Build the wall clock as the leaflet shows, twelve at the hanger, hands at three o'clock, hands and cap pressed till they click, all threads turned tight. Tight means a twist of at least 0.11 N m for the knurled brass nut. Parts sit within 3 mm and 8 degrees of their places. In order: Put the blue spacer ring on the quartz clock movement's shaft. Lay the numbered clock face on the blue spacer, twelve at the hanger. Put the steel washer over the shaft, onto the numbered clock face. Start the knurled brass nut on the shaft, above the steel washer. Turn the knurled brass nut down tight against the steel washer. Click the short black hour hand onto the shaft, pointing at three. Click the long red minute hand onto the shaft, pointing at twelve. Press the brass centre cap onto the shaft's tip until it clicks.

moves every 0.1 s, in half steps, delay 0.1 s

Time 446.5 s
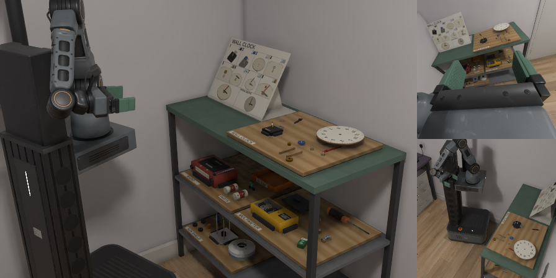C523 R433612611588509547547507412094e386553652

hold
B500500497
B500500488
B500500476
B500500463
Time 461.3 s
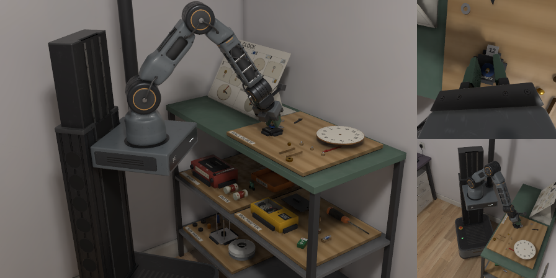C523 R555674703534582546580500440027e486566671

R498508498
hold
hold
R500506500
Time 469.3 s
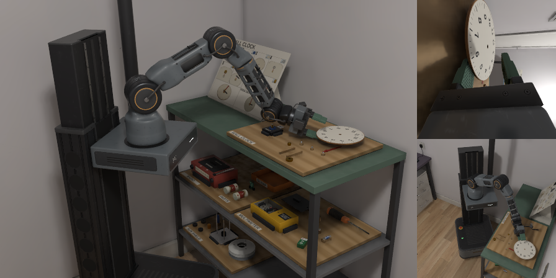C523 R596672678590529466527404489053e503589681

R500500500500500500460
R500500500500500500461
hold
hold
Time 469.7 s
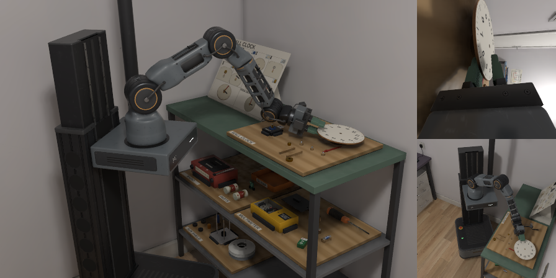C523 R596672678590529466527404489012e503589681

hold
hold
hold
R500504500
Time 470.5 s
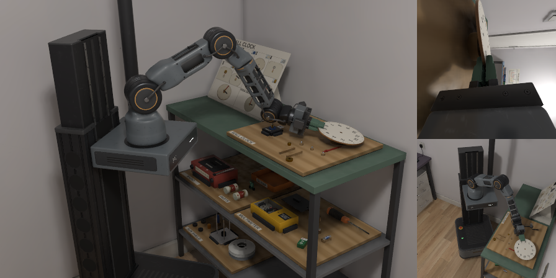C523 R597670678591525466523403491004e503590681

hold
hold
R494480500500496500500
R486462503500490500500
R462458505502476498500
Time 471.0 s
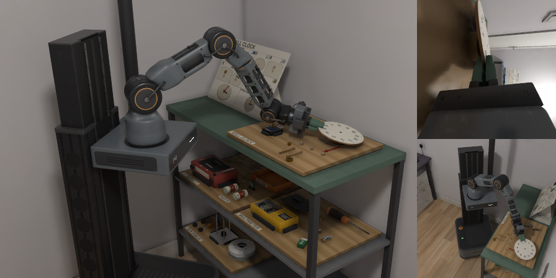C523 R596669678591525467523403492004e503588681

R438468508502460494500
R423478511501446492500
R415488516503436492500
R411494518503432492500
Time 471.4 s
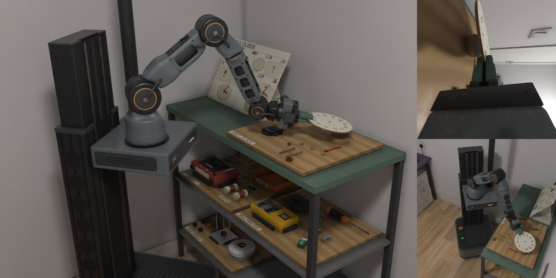C523 R584662680597522494522402497004e496576675

R407498518503430492500
R401500519503428492500
R397504517503428492500
R399506513503434492500
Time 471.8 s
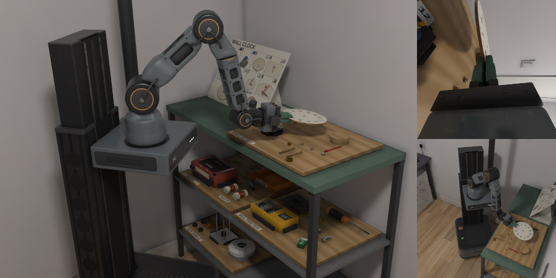C523 R564661685589516543515401505004e494572663

R408508510503446492500
R434510507504466496500
R458512505502482498500
R480508501
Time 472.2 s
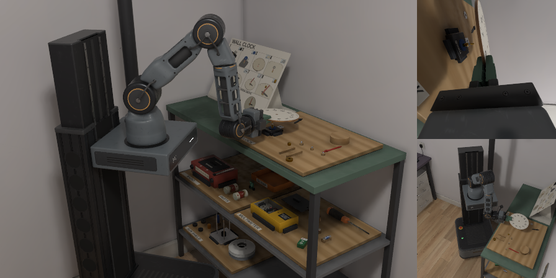C523 R545663687566511574508401508004e496574653

hold
R500500500
hold
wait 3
R500502500502498498500
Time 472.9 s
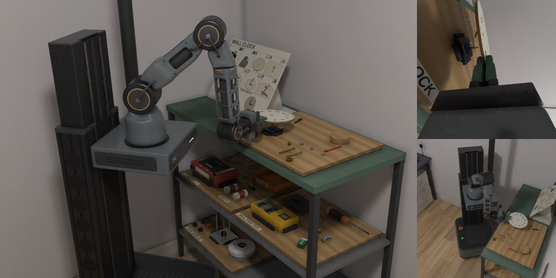C523 R542664688564511576507401508004e496575652

R500506500
R502510500500500500500
R502512500
R500512500
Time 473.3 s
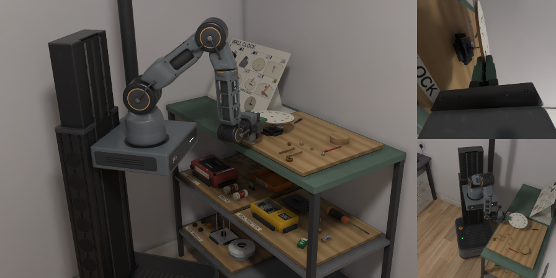C523 R542665688564510577507401508004e497576652

R500510500
R500510500
R500512500
R500512500
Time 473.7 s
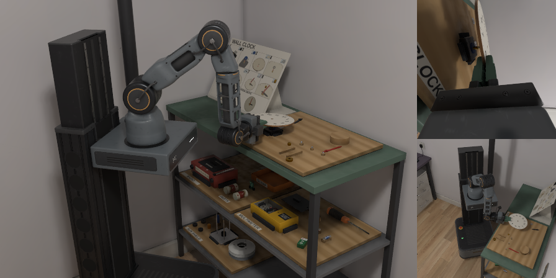C523 R542668688564510577507401508004e499579652

R500510500498500502500
R500510502496500502500
R502510502494500502500
R502508502496500504500
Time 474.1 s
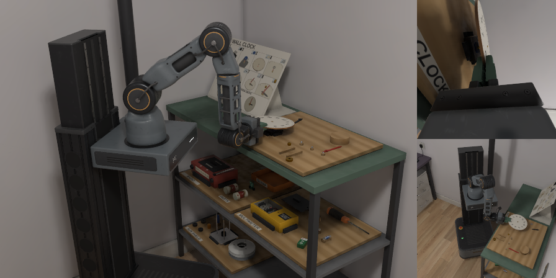C523 R542670688563513576508401510004e500580652

R500504502498500504500
R500504500498500502500
R498504498
R498502496498500500500
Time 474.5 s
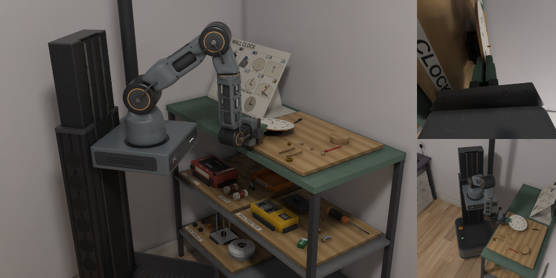C523 R543672688563516576510401512004e500580652

R498502498498500502500
R500502500498500502500
R500502500
hold
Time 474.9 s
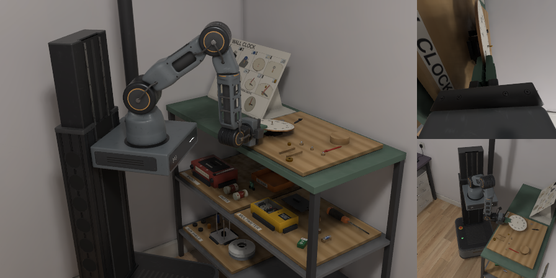C523 R543672688563517576511402513004e500580652

hold
R498500500498500500540
R498500500498500500540
R500500498500498500540
R500500498500498500540
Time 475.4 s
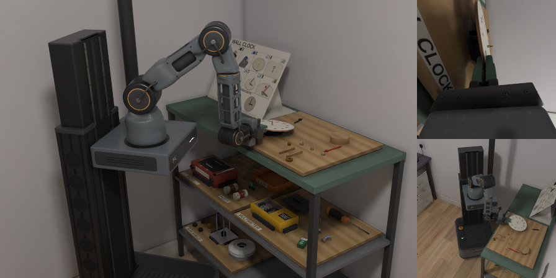C523 R542672688563518576511402514011e500580652

R500500500500500500540
R500498502500500500533
R500500500
hold
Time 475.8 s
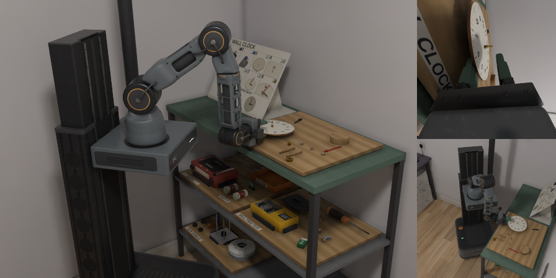C523 R542672688563518576511402514042e500580652

hold
hold
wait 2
R487496485
R476490472500502500479
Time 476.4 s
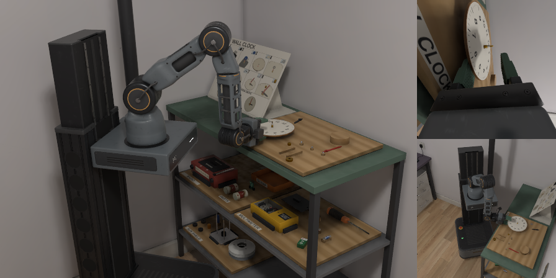C523 R542672688562518576511402514053e500580652

R480484473498504500500
R491480487492506503500
R509464509482512503500
R524452534474520506500
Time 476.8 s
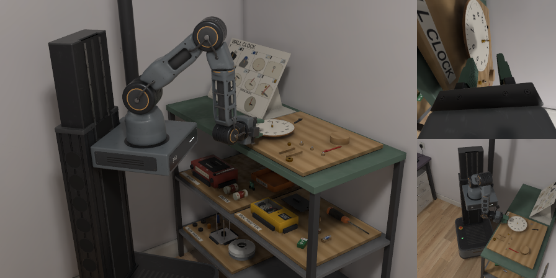C523 R539668683565522572513403518035e496575649

R540456557473532512500
R549466569475542522500
R551480573486550533500
R549492573501554542500
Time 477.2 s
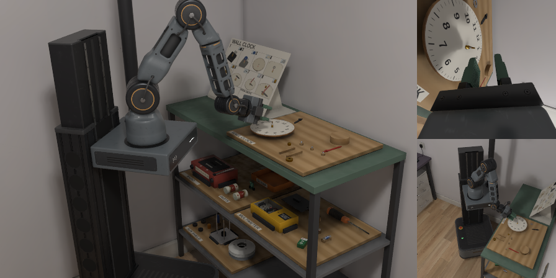C523 R548659696577543548531410530032e481561665

R547504573516556551500
R543510571528558556500
R537514572540556561500
R535516572548552561500
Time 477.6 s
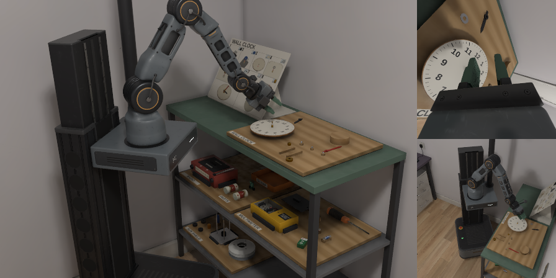C523 R558660712570567525570429495032e475560677

R523514548535534544500
R512508523518516523500
R505504512511508511500
R505504514511506509500
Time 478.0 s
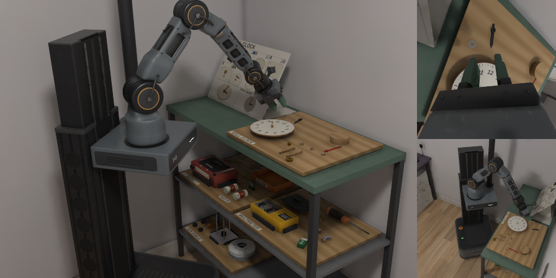C523 R563663721555579528582455464032e480564681

R507506514511504507500
R507506510511504507500
R505504510511504507500
R505504512511506509500
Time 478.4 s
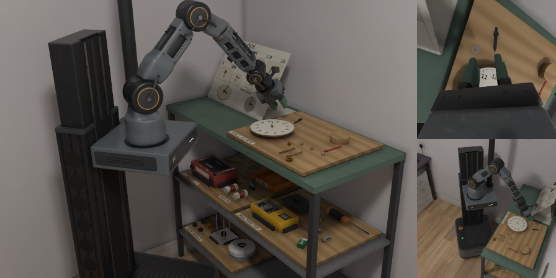C523 R564664724551580532583464457032e482566682

R507506512511506509500
R507504512509506509500
R505504512509506509500
R505504514511506509500
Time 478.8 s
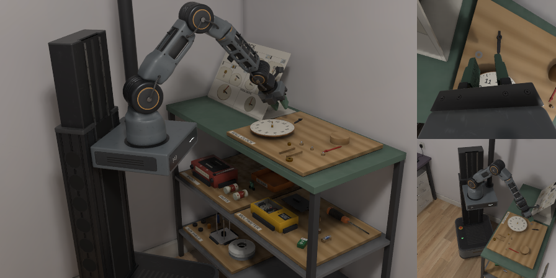C523 R565665727547581536583474450032e485568683

R507512516513506511500
R512530525522512523500
R514546533528516530500
R512544523519510521500
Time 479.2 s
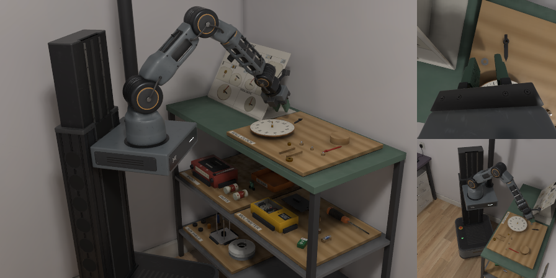C523 R567670731539581543581491442032e489572684

R505532508
R500514500
R500504500500500500500
hold
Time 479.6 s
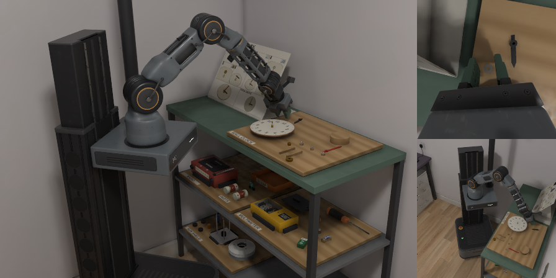C523 R569676733535581547580500440032e494578686

hold
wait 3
R500514500
R500528500500500500468
R500524500
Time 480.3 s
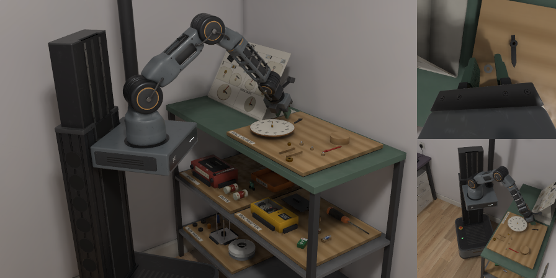C523 R569677733535581547580500440032e494578686

hold
hold
hold
hold
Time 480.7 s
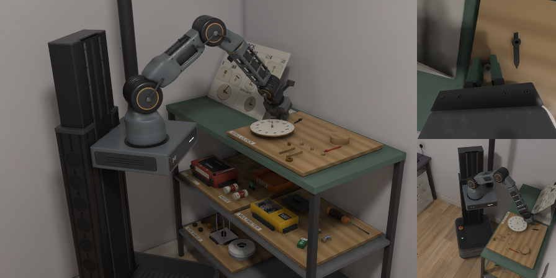C523 R568679733535581547580500440018e495580686

hold
hold
R498482494
R493456482
R483430459500498496500
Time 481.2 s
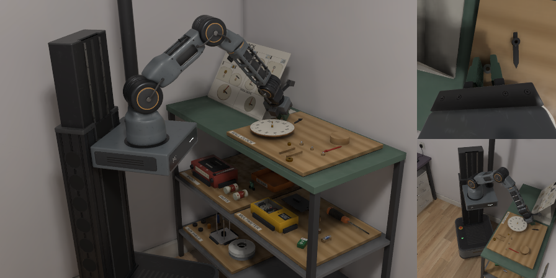C523 R568678733535581547580500440018e494579686

R473424434502498494500
R462442408
R455470395500498500500
R457490399498500504500
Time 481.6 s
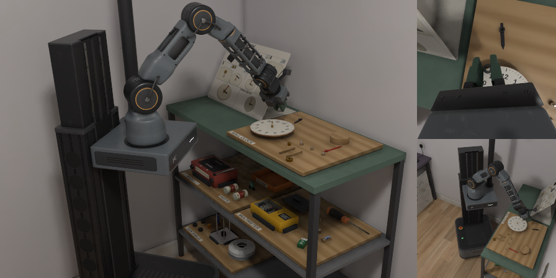C523 R563664719538579548580498440018e485566677

R464504414498504506500
R476516442498504504500
R486520465498502504500
R493512484
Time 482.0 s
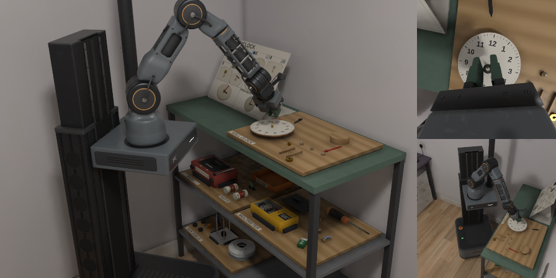C523 R555663701536580547579500439018e480561668

hold
hold
hold
hold
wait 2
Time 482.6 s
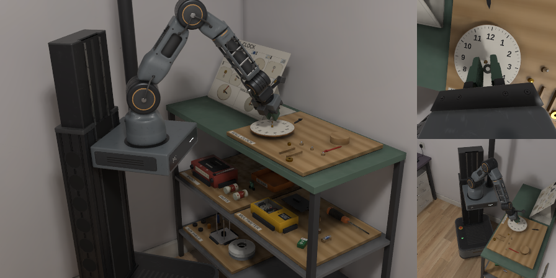C523 R554665699536581546579500439018e481561668

R503502510
R503506520
R503514518
R501518508
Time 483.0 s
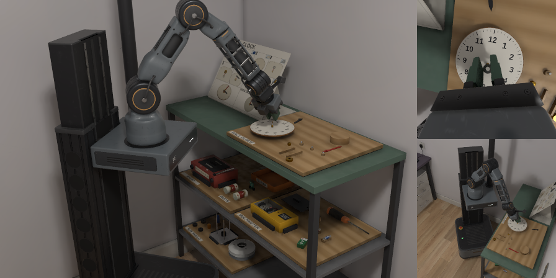C523 R554666702535581546579500439018e481562669

R500520502
R500522500
R500518500
R500512500
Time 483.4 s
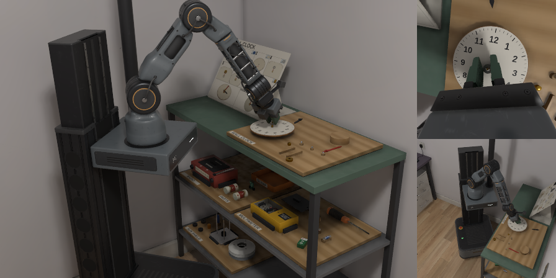C523 R554671703536581547579500439018e485564670

R500506500
hold
hold
hold
R500506500
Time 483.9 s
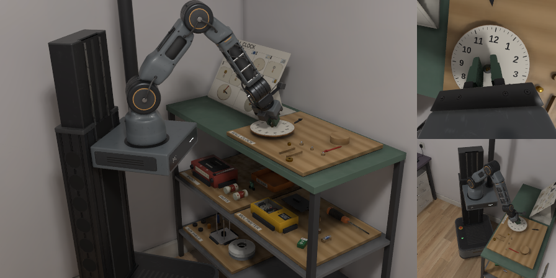C523 R554672703536581547579500439018e485565670

R500510500
hold
hold
hold
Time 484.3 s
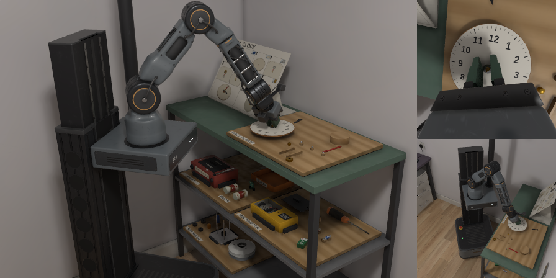C523 R554673703536581547579500439018e486566670

R500500500500502500516
hold
hold
hold
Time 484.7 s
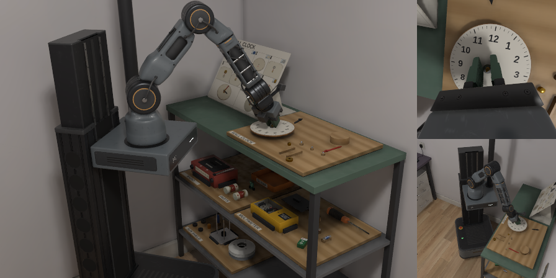C523 R554673703536581546579500438018e486565670

hold
hold
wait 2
R500482500498492494500
R500464496493482488500
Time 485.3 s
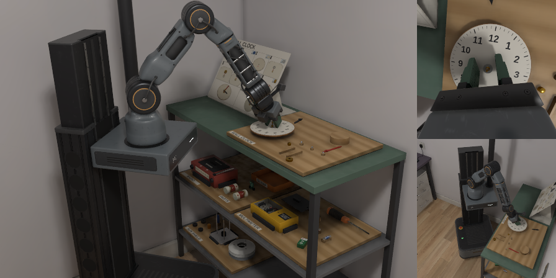C523 R554673703536581546579500438034e486565670

R502462476485466479500
R507470453476450472500
R508484439468434468500
R508494435461422465500
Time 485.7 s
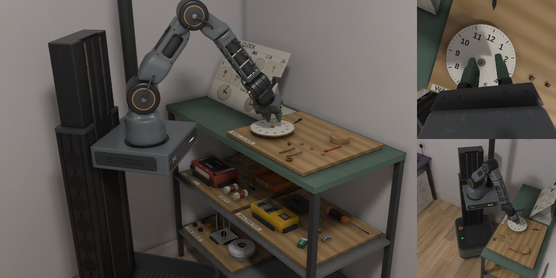C523 R555666698537581546590481461034e482562667

R508502437459416465500
R506506439459414465500
R504508444460412469500
R504506446462412471500
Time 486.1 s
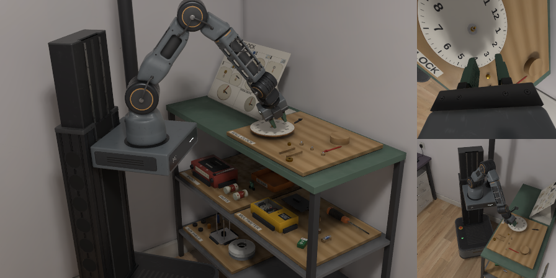C523 R556666684532585542585455528034e482562662

R506508447462412473500
R504508448462410475500
R504510448464408476500
R504508448464406478500
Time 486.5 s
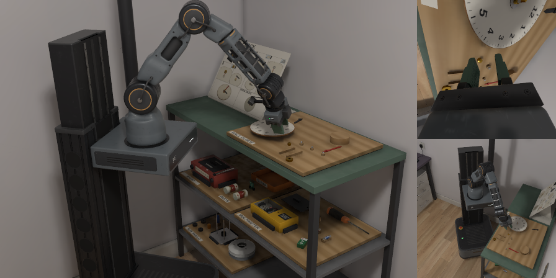C523 R557668670522591534526461588034e485564657

R504508448467408482500
R504510448467406486500
R504510444467406488500
R504512442467404490500
